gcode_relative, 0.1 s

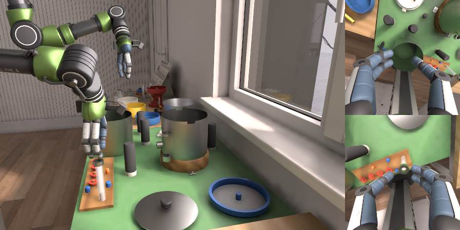R 374 -199 168, -1 0 -100, -25 -97 0, 37, tips 0 -28 145, 12 27 147, -12 27 147. L 463 220 306, 0 0 -100, 25 -97 0, 40, tips 0 29 145, 12 -28 146, -12 -28 146. Base. Camera 450 -850 452, 18 94 -29, 98 -19 -1

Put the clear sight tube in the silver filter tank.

T1 G91 G1 X0.0 Y0.0 Z0.0 A0.0 B0.0 C0.0 S37.4
T2 G91 G1 X0.0 Y0.0 Z0.0 A0.0 B0.0 C0.0 S39.7
